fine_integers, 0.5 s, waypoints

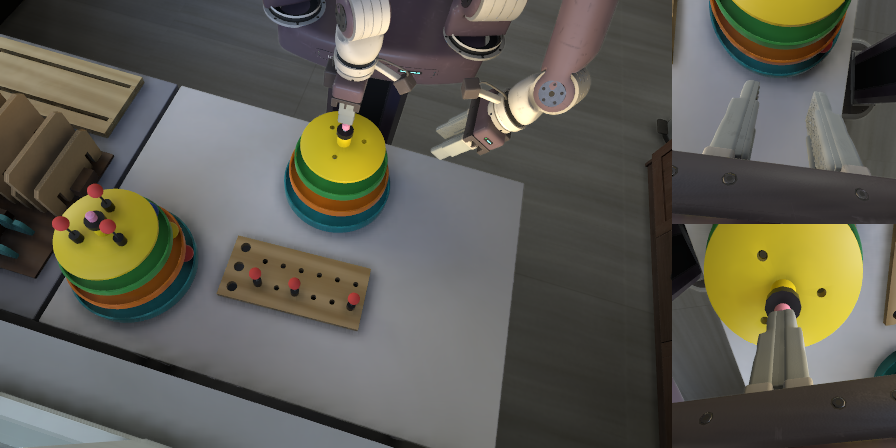R 308 -40 256, -1 -1 -100, 100 -8 -1, 0. L 317 147 245, -8 -53 -84, -99 14 0, 40. Base. Camera 837 -24 887, -44 0 -90, -16 98 8
30772,-3990,25575,-23112,-21262,189,0,31714,14700,24465,17473,-20154,5029,4039,0,0,0

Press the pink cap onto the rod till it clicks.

30838,-3957,24605,-23112,-21262,186,0,31703,14702,24466,17473,-20152,5028,4039,2,-7,-2
